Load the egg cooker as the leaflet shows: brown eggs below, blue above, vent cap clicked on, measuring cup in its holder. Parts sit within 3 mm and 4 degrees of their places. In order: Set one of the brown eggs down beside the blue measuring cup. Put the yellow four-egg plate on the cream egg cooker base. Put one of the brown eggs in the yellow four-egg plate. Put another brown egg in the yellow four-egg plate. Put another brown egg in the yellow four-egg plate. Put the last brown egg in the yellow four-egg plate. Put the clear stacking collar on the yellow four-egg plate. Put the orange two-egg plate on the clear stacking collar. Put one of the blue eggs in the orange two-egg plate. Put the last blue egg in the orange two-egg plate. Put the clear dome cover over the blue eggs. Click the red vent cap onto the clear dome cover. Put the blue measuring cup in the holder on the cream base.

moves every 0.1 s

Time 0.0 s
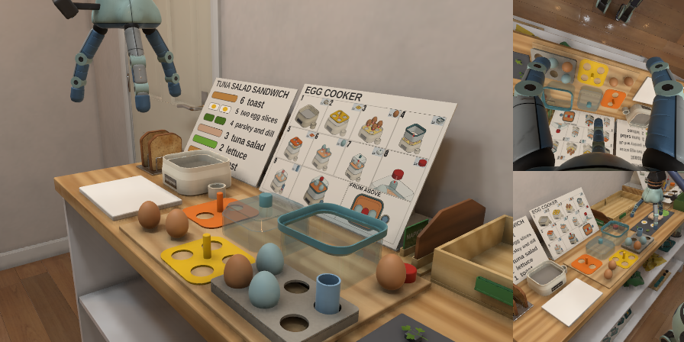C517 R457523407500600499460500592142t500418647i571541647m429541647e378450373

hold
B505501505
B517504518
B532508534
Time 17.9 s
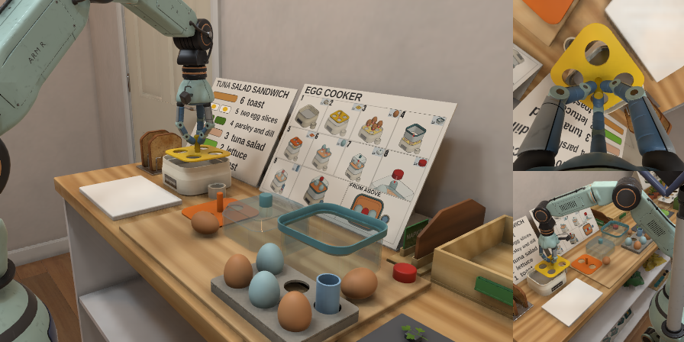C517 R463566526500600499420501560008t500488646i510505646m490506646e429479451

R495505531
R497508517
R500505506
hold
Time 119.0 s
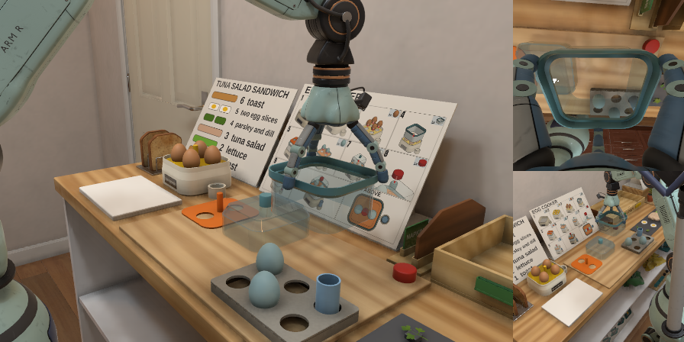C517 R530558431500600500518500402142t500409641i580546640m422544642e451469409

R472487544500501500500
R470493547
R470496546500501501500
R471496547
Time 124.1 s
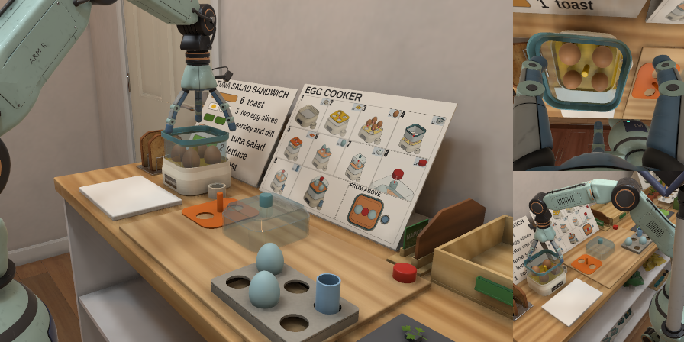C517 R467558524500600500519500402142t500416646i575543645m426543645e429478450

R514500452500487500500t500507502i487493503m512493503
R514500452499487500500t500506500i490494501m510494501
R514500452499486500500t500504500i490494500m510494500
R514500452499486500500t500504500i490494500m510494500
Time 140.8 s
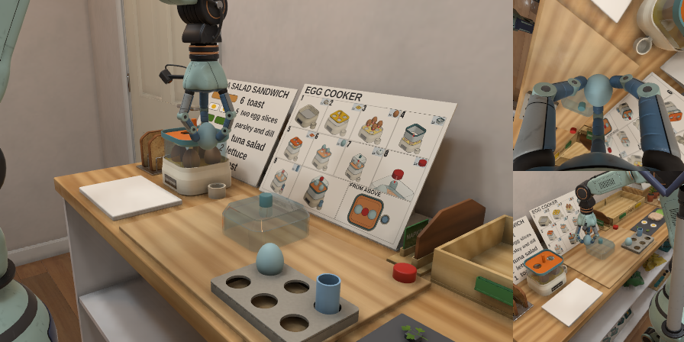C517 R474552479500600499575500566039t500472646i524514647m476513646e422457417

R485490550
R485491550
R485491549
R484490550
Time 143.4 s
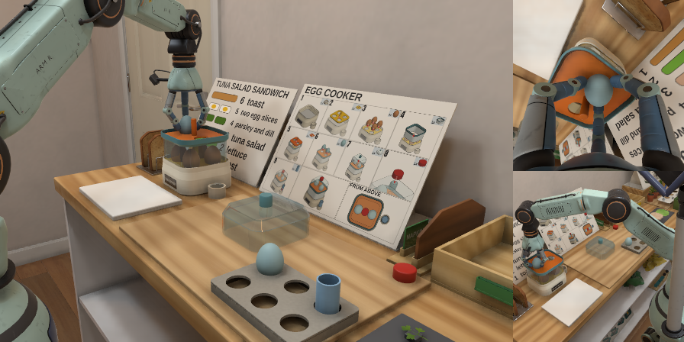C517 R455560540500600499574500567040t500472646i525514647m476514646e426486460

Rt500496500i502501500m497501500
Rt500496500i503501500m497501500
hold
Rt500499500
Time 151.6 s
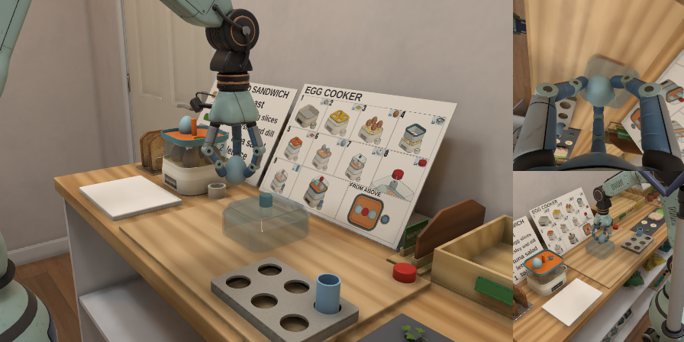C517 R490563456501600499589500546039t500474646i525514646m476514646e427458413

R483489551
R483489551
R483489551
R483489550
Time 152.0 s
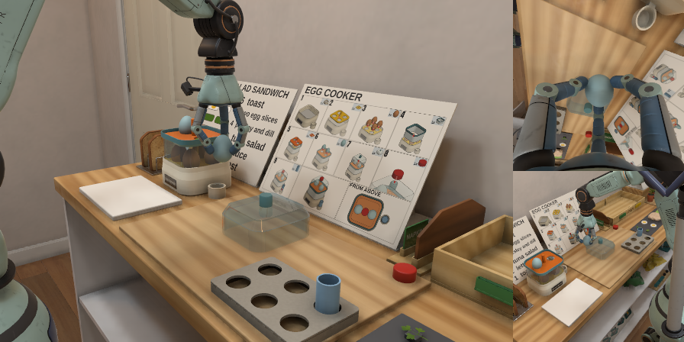C517 R482558478501600499589500546039t500474646i525514646m476514646e428460421

R482489551
R482488551501499501500
R483488551
R483489550
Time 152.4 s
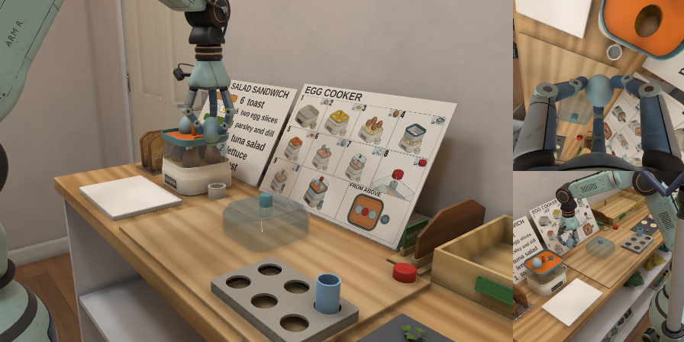C517 R475553501500600499588500547039t500474646i525514646m476514646e428465432

R483492550
R484500547
R486508541
R491514527
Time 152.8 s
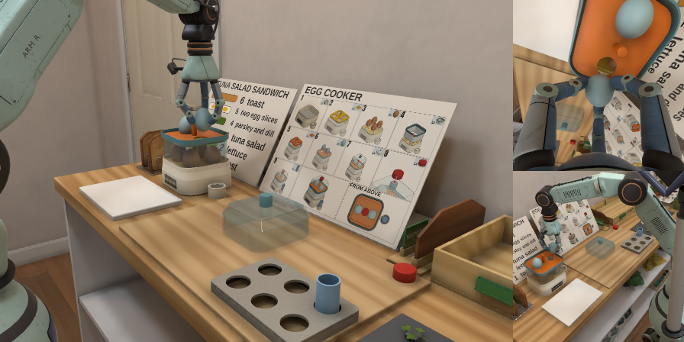C517 R468553521500600499588500547039t500474646i525514646m476514646e429474445

R496515513
R499509504
hold
Rm510493496
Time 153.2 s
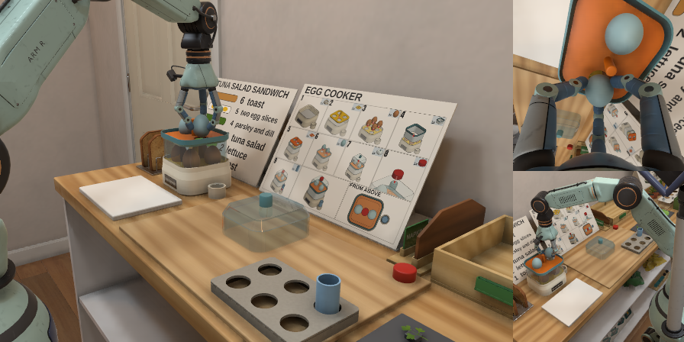C517 R466557524500600500588500547039t500474646i525514646m476514646e429476448

hold
hold
R499504500501500500500
R498508499
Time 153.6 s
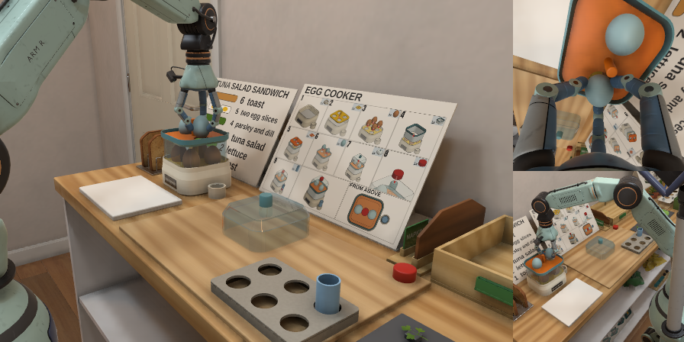C517 R466558524500600501588500547039t500474646i525514646m476514646e429476448

R499508499501500500500
R500507499t500506498i492495497m508495497
R500505500t500502499i497498499m503498499
R500502500t500499500i501501500m499501500
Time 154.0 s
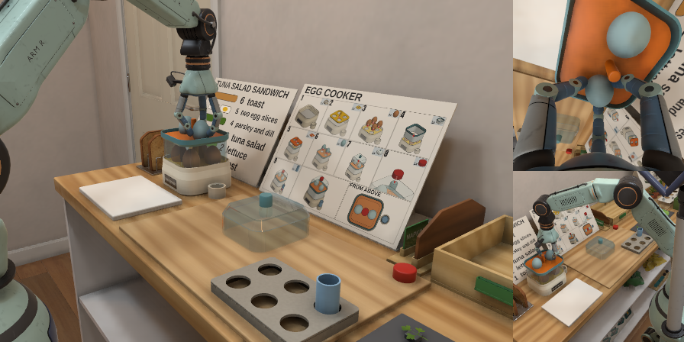C517 R466560524500600501588499547041t500473646i525515646m475514646e429476448

Rt500497500i503502500m497501500
Rt500496500i503502500m497502500
hold
Rt500497500i501500500m499501500
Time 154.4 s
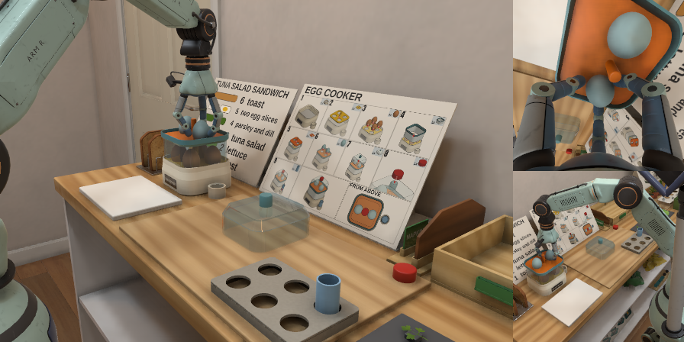C517 R466561524500600501588499547049t500468646i528516646m472516646e429476448

Rt500498500
Rt500498500
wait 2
R500493500m499500500
R500484499
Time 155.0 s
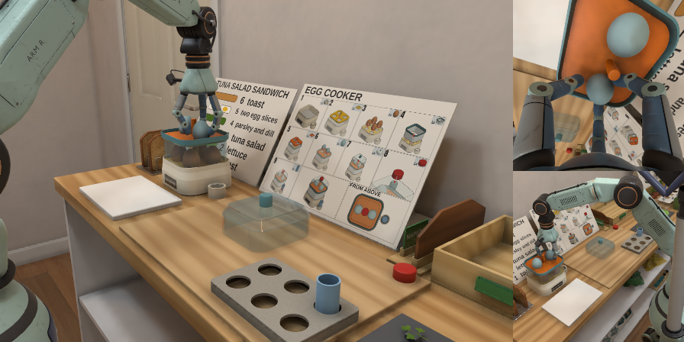C517 R466558524500600501588499547050t500467646i528516646m472516646e429476448

R502475496
R506471489500499500500t500505500i496498500m504498500
R514480476500497500500
R521494463500496500500t500505500m504498500
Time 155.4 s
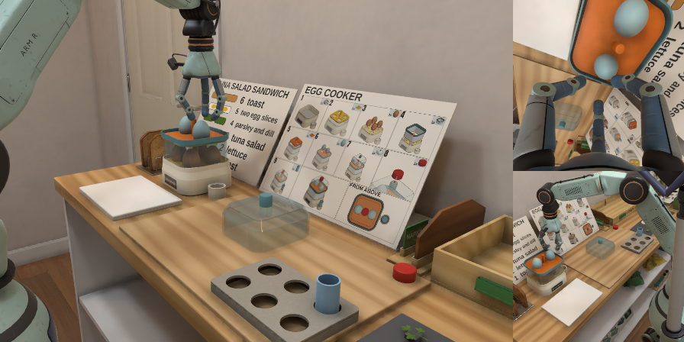C517 R470549517500600502587499549043t500471646i525515646m474515646e429472442

R524504456499495500500t500501500i499499500m501499500
R524509453499494500500t500503499i496498499m504497499
R524513454499494499500t500502500i498499500m502499500
R524515456499495499500t500503499i497498499m503498499
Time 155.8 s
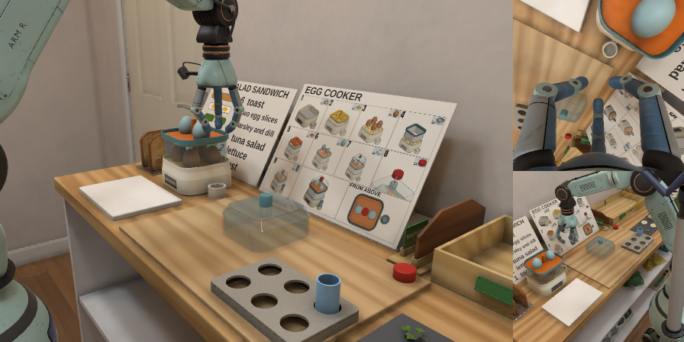C517 R481554497500600501582499557036t500474646i523513646m477513646e430465431

R524517456499495500500t500499501i501501501m499501501
R524517456499495500500t500502499i497498499m504498499
R524516456499494500500t500499501i501501501m499501501
R524516455499494499500t500503499i497498499m504498499
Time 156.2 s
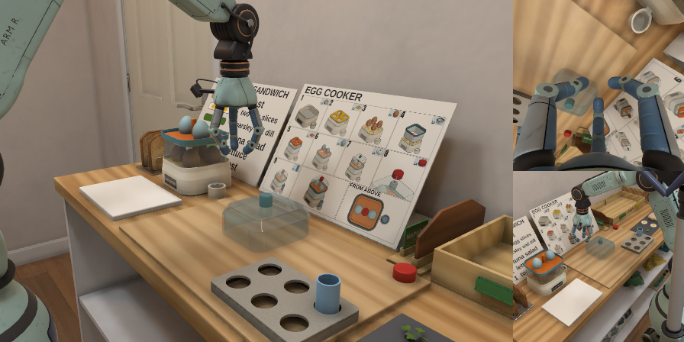C517 R491561477500600501577500564035t500475646i522513646m478512646e433463424

R524517455500495499500t500499501i501500501m499501501
R523517456500495500500
R523517457499495500500
R522515460499495499500
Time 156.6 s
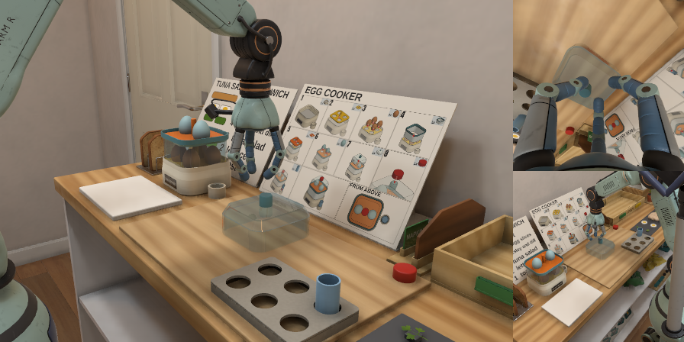C517 R501569458499600501572500569035t500474647i522513647m478513647e437463418

R516511471499496499500
R509506482
R504503492499499500500
hold
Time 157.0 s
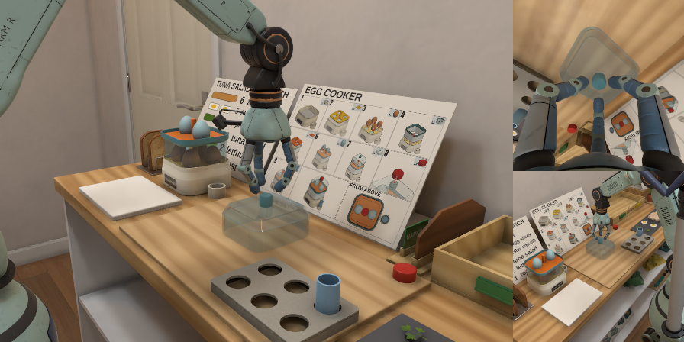C517 R505571451500600500570500572036t500474647i522513647m478513647e439464416

hold
R500500500
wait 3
R500507500
R500514500
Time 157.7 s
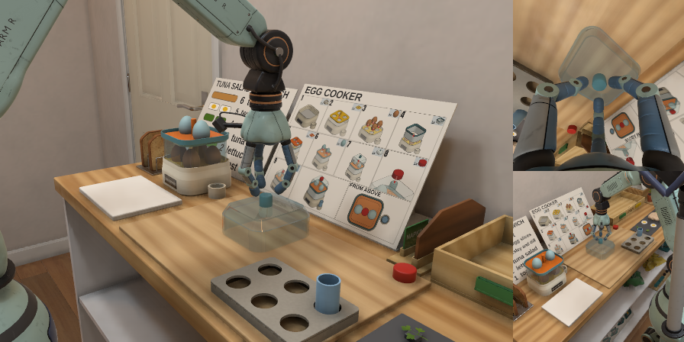C517 R505573451500600500570500572036t500474647i522513647m478513647e440464417

R500517501
R501516501
R500510500
hold
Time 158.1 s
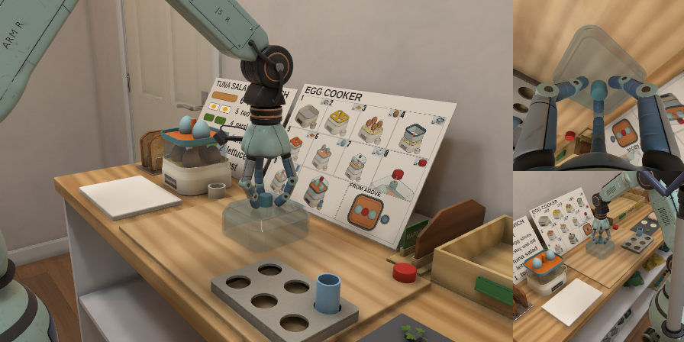C517 R505579451500600500570500572036t500474647i522513647m478513647e443466418

hold
Rt500506500i495498500m505497500
hold
Rt500506500i495498500m505497500
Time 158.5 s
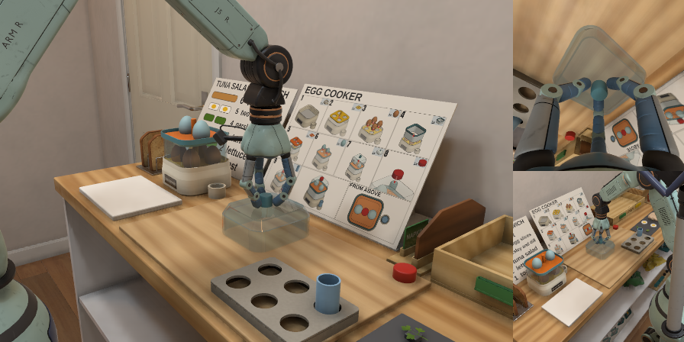C517 R505578451500600500570500572027t500479647i519511647m482511647e442466418

Rt500506500i495497500m505497500
Rt500506500i496497500m501499500
Rt500501499i498499499m502498499
Rt500506496i492495495m510494495
Rt500511494i486492492m516491491
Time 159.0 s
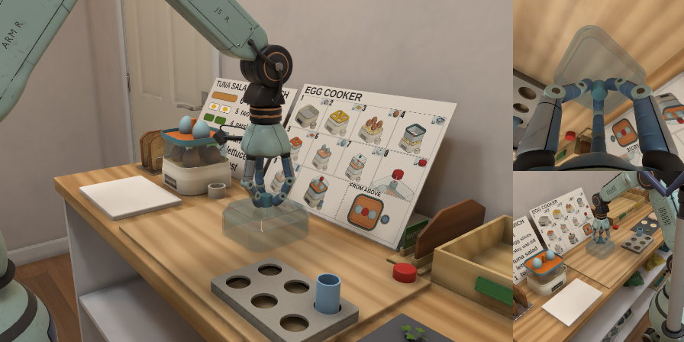C517 R505578451500600500570500572022t500482647i517510647m483510647e442466418

hold
hold
R500492500m514492493
R500483501i486492493
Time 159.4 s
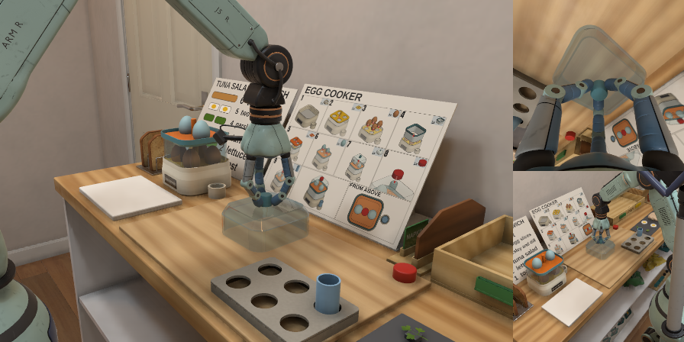C517 R505577451500600500570500572021t500483646i516510646m484509646e442466418

R497472506500496499500
R492465514500492500500t500512495i485492492m516491492
R487467523500488500500t500513494i483491491m518490491
R484472530500484500500t500515493i481490489m519489489
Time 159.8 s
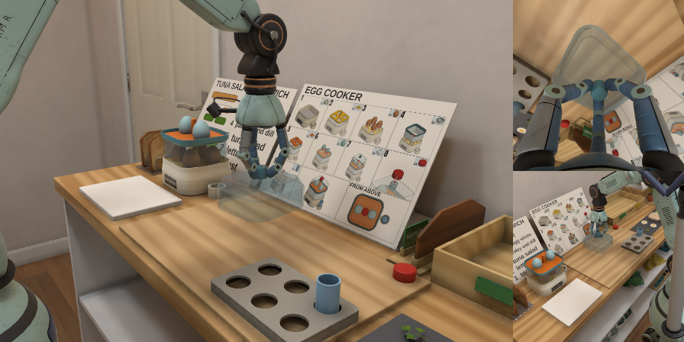C517 R502564457500600500561500579021t500483646i516510646m484510647e436462417

R483476532500482500500i481489489
R482475534500481500500
R481475534500481501500t500514493
R481475533500481501500
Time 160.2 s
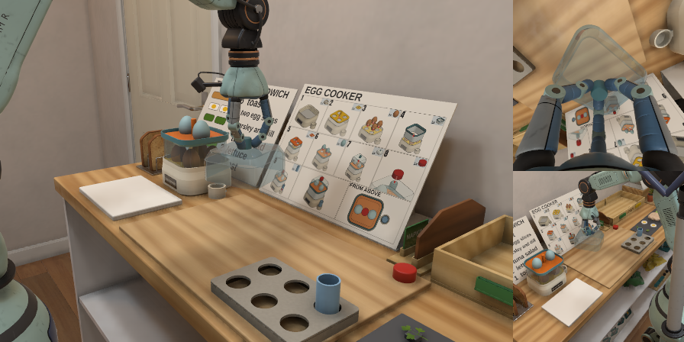C517 R494553471500600500537500593020t500483646i516510646m484509647e431461419

R482476533500481500500
R482475534500481500500
R482475534500481501500
R482476533501482501500
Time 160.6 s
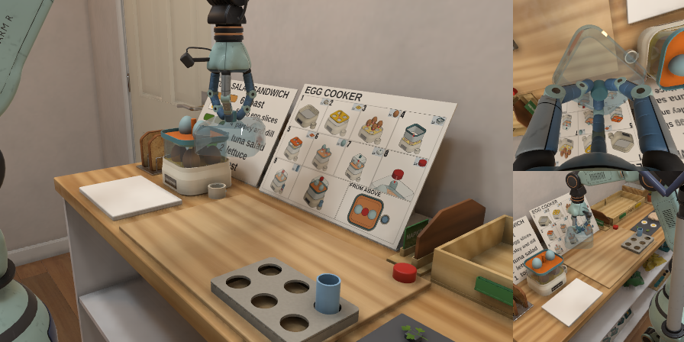C517 R486542486500600499508501600020t500483646i516509646m484509647e429462424

R482477533501482500500
R481477534500481500500
R480484535500482500500
R480490537500482500500
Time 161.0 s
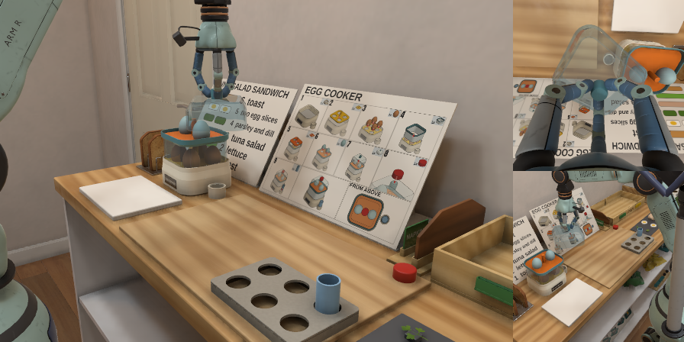C517 R478533501500600500480500598020t500483646i516509646m484509647e428464431

R479494538500482500500
R478496540501481501500
R479497540501481501500
R479498540500481500500
